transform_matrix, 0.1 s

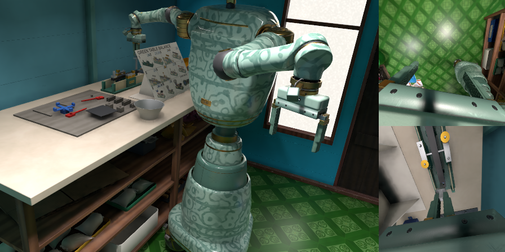R -38 -800 185, -2 0 -100, 33 -94 -1, 9. L 410 554 270, 0 0 -100, 0 -100 0, 110. Base. Camera 1126 918 603, -64 -66 -39, -74 67 7
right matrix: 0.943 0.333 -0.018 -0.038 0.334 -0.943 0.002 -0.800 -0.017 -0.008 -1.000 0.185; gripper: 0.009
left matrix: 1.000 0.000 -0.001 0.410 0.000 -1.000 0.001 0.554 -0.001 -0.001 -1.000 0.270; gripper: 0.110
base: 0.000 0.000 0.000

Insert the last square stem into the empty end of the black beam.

right matrix: 0.942 0.334 -0.018 -0.038 0.334 -0.943 0.002 -0.801 -0.017 -0.008 -1.000 0.184; gripper: 0.000
left matrix: 1.000 0.000 -0.001 0.410 0.000 -1.000 0.000 0.554 -0.001 0.000 -1.000 0.269
